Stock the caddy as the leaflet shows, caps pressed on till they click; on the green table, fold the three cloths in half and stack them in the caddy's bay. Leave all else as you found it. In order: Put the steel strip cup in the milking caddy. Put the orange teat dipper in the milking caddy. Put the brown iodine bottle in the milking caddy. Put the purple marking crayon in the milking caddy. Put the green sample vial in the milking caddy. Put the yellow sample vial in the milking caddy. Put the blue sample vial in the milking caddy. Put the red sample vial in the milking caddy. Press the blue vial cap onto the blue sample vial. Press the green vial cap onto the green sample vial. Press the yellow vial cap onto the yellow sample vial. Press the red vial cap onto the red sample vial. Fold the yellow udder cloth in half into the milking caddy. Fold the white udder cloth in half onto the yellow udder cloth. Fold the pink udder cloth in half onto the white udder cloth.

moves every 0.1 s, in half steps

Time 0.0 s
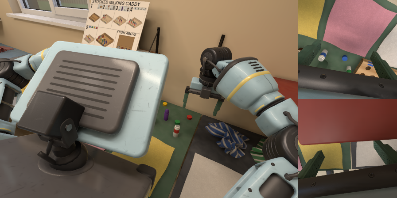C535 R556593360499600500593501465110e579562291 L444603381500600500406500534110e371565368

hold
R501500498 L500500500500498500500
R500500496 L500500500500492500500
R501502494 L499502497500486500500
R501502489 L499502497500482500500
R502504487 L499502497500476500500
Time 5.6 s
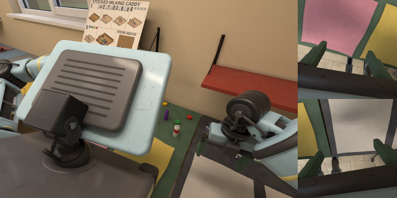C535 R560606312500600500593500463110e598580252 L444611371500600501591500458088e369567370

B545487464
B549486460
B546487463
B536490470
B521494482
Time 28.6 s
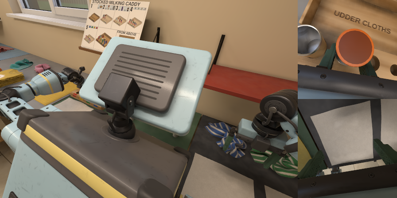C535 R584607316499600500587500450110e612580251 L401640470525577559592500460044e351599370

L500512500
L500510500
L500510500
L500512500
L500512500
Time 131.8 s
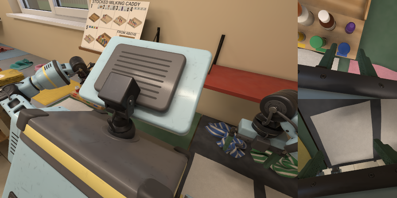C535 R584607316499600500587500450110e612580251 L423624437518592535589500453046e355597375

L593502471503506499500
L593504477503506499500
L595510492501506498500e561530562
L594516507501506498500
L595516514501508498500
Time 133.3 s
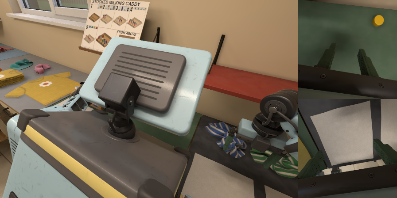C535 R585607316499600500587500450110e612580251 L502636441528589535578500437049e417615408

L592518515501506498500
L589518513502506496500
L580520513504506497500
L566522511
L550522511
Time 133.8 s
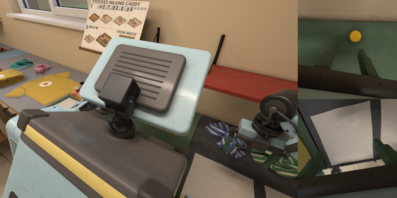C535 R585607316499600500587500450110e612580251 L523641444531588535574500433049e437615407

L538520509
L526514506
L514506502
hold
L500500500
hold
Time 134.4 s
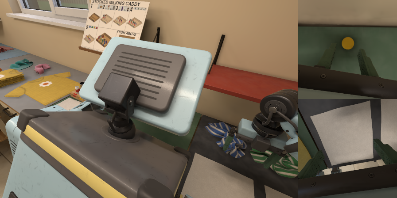C535 R584607316499600500587500450110e612580251 L531644446531588535574500433049e443616406

hold
L500504500
L502508501
L503510504
L505510504
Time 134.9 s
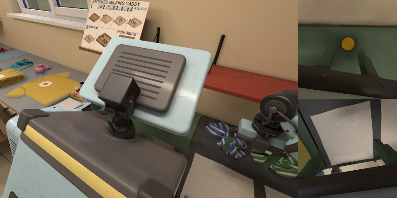C535 R584607316499600500587500450110e612580251 L531646446531588535574500433049e443616406

L505510504
L505510504
L505510504
L503510504
L503510504500500500497
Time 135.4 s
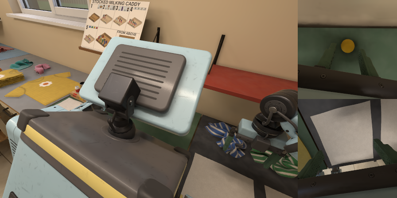C535 R585607316499600500587500450110e612580251 L532649447531588535574500433049e444617405

L503508504500500500497
L505508504
L505510504
L505510504
L503510504
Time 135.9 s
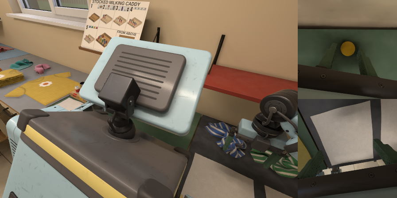C535 R584607316499600500587500450110e612580251 L534651449531588535574500433046e445618405

L503510504
L505510503
L504508502
hold
hold
hold
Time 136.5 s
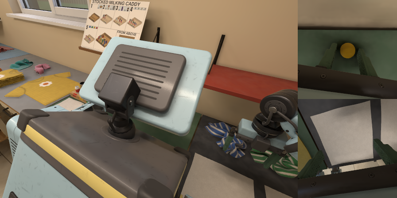C535 R584607316499600500587500450110e612580251 L534653449531588535574500433046e446619404

L500500500500500500460
L500500500500500500460
L500500500500500500463
hold
hold
hold
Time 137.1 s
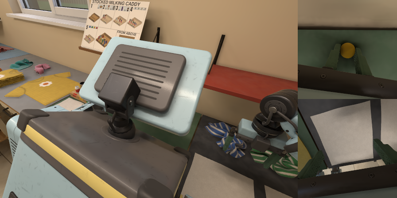C535 R584607316499600500587500450110e612580251 L534653449531588535574500433031e446619404

L498488499
L494476495
L485468490
L475466484500498500500
L456468472
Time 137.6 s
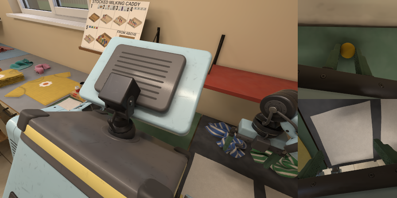C535 R585607316499600500587501450110e612580251 L530646446531588536575500434031e442617406

L438472462500496500500
L426474456497496501500
L419474451497496501500
L418476450499494502500e423494503
L417476452499494502500
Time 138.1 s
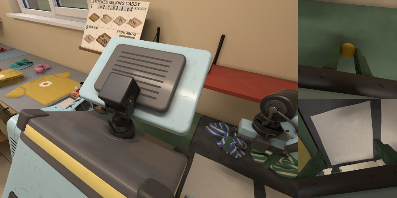C535 R584606316499600500587501450110e612580251 L509639434529588537578501437031e423617408

L416474458497494501500
L412478467497494501500
L407480481499494502500
L403482494500494500500
L401482499498494499500
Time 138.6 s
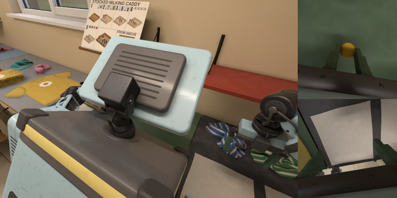C535 R585607316499600500587501450110e612580251 L485633428528588539581500441031e401615405

L400482501497494501500
L400482501499494502500
L402482502500494500500
L402482502500494500500
L400480501499494502500
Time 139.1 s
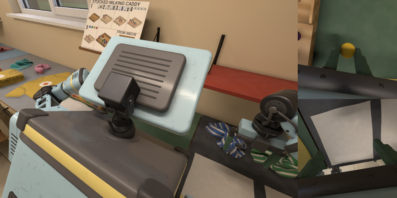C535 R584607316499600500587501450110e612580251 L460628428526588540584500446031e376609395

L402482500499492502500
L403482503500492500500
L404488512500494500500
L407494524500494500500
L408498536500494500500
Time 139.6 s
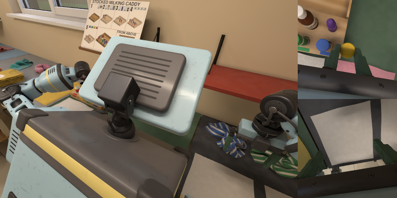C535 R584607316499600500587501450110e612580251 L432624432523588541588500452031e355598376

L409502543500494500500
L409504543500494500500e471474449
L411504544500492500500
L414502541500492500500
L421504536499494502500
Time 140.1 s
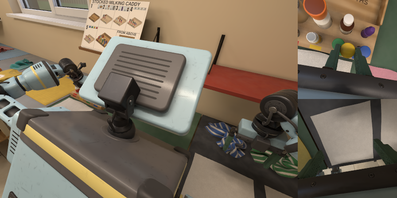C535 R584607316499600500587501450110e612580251 L408625443520588542590500457031e348590363

L432502532501496503500
L445502527502496501500
L459502521
L472500513500498500500
L486500507
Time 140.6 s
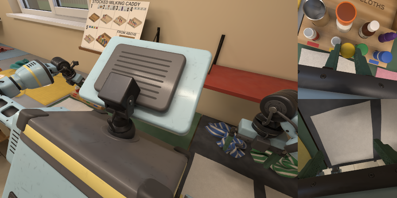C535 R584607316499600500587501450110e612580251 L396625449519588543591500459031e347588360

hold
hold
L490508515
L480516528
L477524531
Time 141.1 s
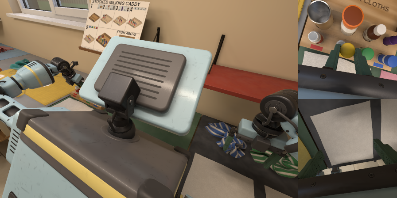C535 R584607316499600500587500450110e612580251 L393628453519589542591500459031e347589361

L481524526
L489516515
hold
hold
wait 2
L502502501
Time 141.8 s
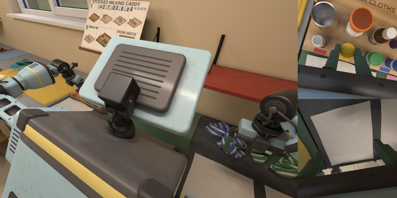C535 R584607316499600500587500450110e612580251 L391631455519588543591500459031e348590363

L502506501
L500508500
L500506500
L500506500
L500508500
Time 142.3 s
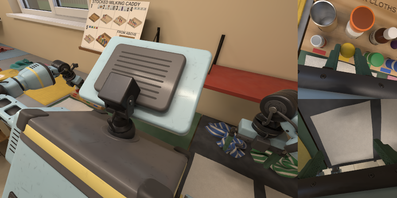C535 R584607316499600500587500450110e612580251 L391632455519588543591500459031e348590363

L500508500
L500506500
L500508500
L500512500
L500514500
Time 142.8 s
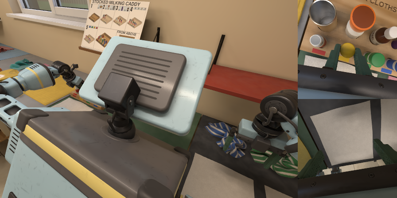C535 R585607316499600500587501450110e612580251 L391633455519588543591500459031e348590362

L500516500
L499520502
L499522502
L500524500
L500526500
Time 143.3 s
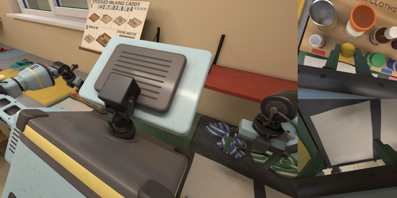C535 R585607316499600500587501450110e612580251 L391633455519587544591500459031e348589362

L499530502
L497532501
L498534499
L499504502497500501500
hold
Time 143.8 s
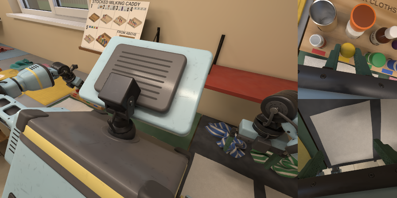C535 R585607316499600500587501450110e612580251 L391633455519587545591501459031e348589361

hold
hold
hold
hold
L499498497496500500500
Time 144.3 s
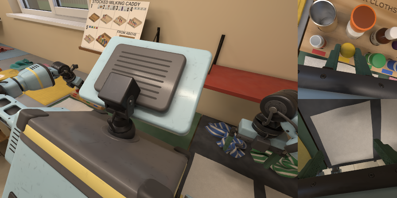C535 R585607316499600500587501450110e612580251 L391633456519588544591501459031e348589362

L499494497
L499490497
L499490497
hold
hold
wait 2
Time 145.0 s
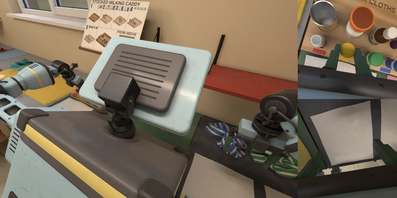C535 R585607316499600500587500450110e612580251 L391632455519588543591500459031e348589362

L500504500
L499506502
L500508500
L500508500
L500508500
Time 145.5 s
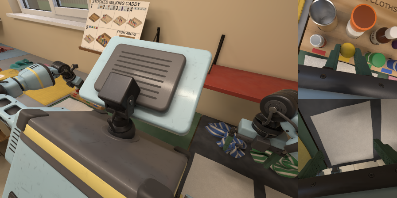C535 R584607316499600500587500450110e612580251 L391633456519588543591500459031e348589362

L500506500
L500500500
hold
hold
hold
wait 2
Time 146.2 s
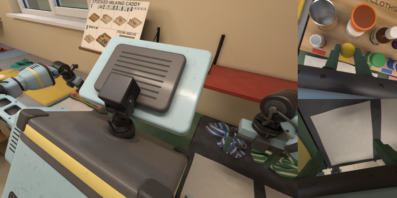C535 R584607316499600500587500450110e612580251 L391633455519588543591500459031e348589362

L500500500500500500515
hold
hold
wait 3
L498490495
L496478489
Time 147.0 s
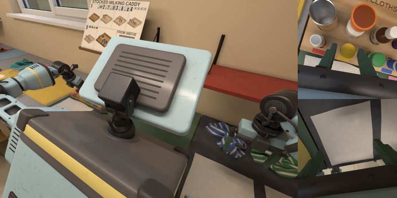C535 R584607316499600500587500450110e612580251 L391633455519588543591500459046e348589362

L493464481
L499458475
L525466470500502500500
L556482467500504500500
L579492464500506500500
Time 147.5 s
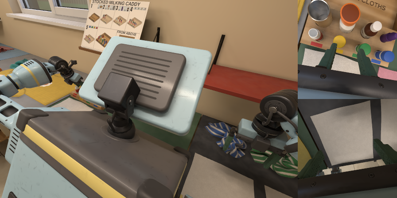C535 R584607316499600500587500450110e612580251 L394624449520588543591500459046e347587359

L591498461500508500500
L595500459500508500500
L597500459501506498500
L596500461501506498500
L596500461500508500500
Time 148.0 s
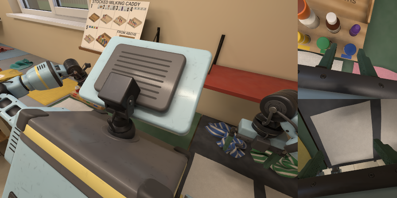C535 R584607316499600500587500450110e612580251 L421624437523588542588500453046e350591367

L598502467500510500500
L600506472501510498500
L600508476501510498500e562554576
L601510477500510500500e571548575
L601510477500510500500
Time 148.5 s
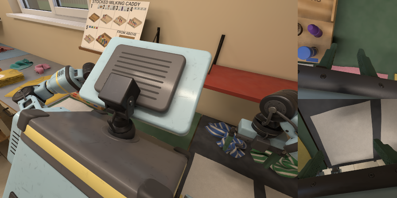C535 R584607316499600500587500450110e612580251 L448625430527587541583500445046e365605386

L601510477501510498500
L601510477501512498500
L601510477500512500500
L601510479500510500500
L601510479501510498500
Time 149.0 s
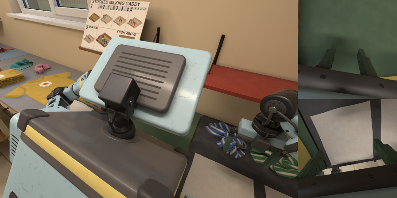C535 R584607316500600500587500450110e612580251 L476628424531587538577500437046e390614402

L601512479501512498500
L602512482501512498500
L602512486500512500500
L603514489500512500503
L603514487501512498500
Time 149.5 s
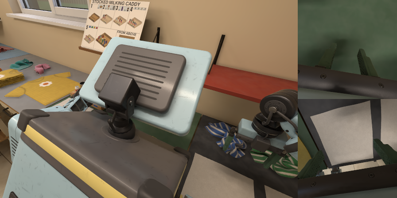C535 R584607316499600500587500450110e612580251 L503632419535587534570500429049e416618408

L602514486501512498500
L602514486501512498500
L601514488502512501500
L601514488500510500500
L603514489501510498500
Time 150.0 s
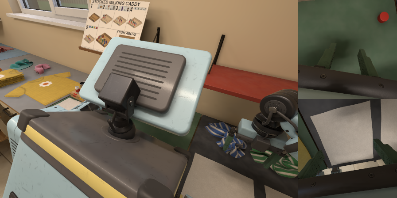C535 R584607316499600500587500450110e612580251 L531636416538587531562500422049e440618406

L601514488501512498500
L601514488501512498500
L596514490501510498500
L587518495501508498500
L570520502501506498500
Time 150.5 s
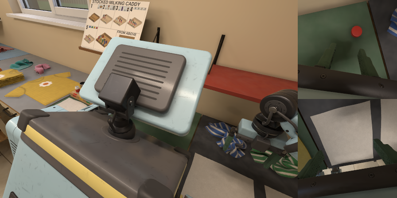C535 R585607316499600500587500450110e612580251 L557640413541587527554500416049e462616399

L555522506
L540520508
L528516507
L515508505
hold
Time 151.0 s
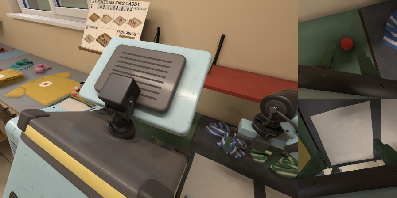C535 R585607316499600500587500450110e612580251 L568644414542587527553500415049e470615394

hold
hold
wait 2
L502504501
L503508504
L503512504
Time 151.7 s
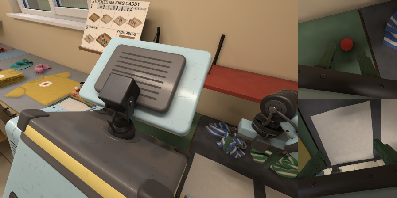C535 R584607316499600500587500450110e612580251 L568645414542587527553500415049e470615393

L503512504
L505510503
L505510503
L504510502
L503510504500500500497
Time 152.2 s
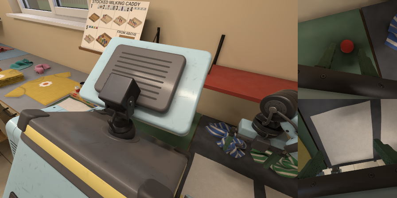C535 R585607316499600500587500450110e612580251 L569648415542587527553500415049e471616393

L505510504500500500497
L505510503
L504510502
L503512504
L505512504
